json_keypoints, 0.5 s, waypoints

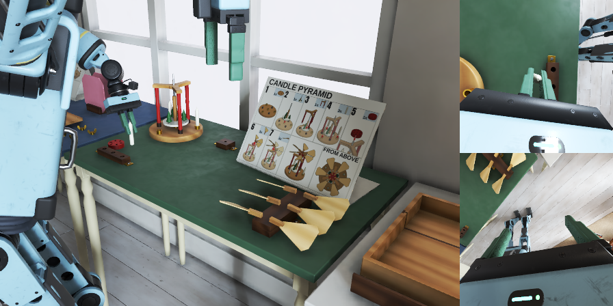R 352 -320 456, 0 0 -100, 0 -100 0, 110. L 269 388 92, 15 -45 -88, -95 -31 0, 13. Base. Camera 117 -992 613, 32 86 -41, 94 -34 0
{"right": {"points": [352.1, -320.1, 576.1, 352.1, -255.1, 456.1, 352.0, -385.1, 456.1]}, "left": {"points": [251.5, 441.5, 197.6, 253.7, 382.6, 91.8, 285.0, 392.9, 91.8]}, "base": [0.0, 0.0, 0.000]}

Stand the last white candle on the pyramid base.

{"right": {"points": [351.9, -320.3, 576.1, 352.0, -255.3, 456.1, 351.9, -385.3, 456.1]}, "left": {"points": [279.2, 480.4, 214.2, 323.4, 444.2, 108.2, 333.4, 461.5, 108.4]}}
